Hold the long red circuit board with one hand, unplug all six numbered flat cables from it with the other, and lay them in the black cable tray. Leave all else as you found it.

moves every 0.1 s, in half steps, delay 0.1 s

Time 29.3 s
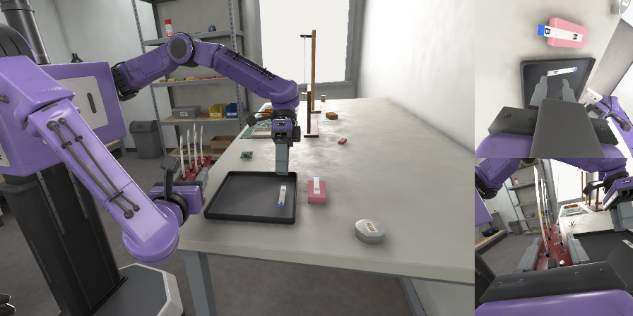C522 R470560385513500599599500487049e414493345 L521571402485584447472445421028e461488463

L411428524517568474500
L407430519519572474500
L405432519519572474500
L405434519521572474500
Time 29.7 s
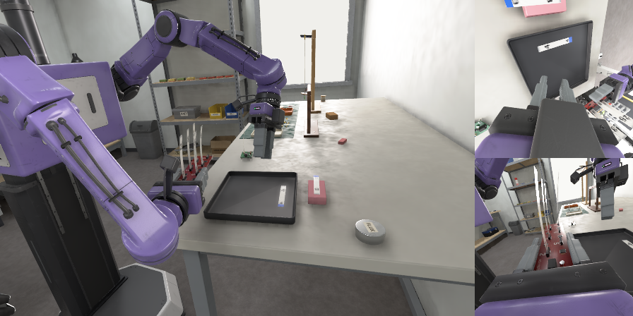C522 R470560385513500599599500487049e414493345 L508560405481590461439458433028e453473463

L405432517521574474500
L407432517521574472500
L407432517519574472500e409424489
L409432518519574472500
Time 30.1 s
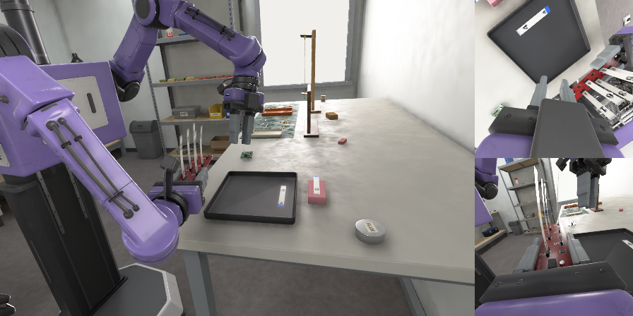C522 R470560385513500599599500487049e414493345 L494550407483596478413475457028e441460462

L409432518519574474500
L410432516521572474500
L412434512521570474500
L420452493519564476500
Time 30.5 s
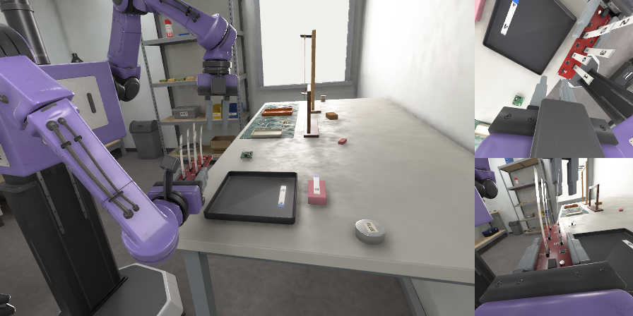C522 R470560385513500599599500487049e414493345 L481540410492599492401491491028e425450462

L431474470514552482500e450480498
L449502450510536487500e489500491
L468518442e518512488
L483520456e523514489
